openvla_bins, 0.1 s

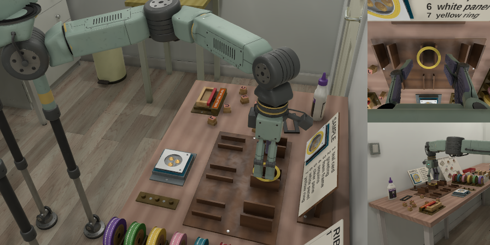R 196 89 883, 7 79 61, -32 59 -74, 73. Base. Camera 1391, -7 -79 -61

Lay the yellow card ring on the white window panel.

128 131 130 128 127 127 156 128 128 128
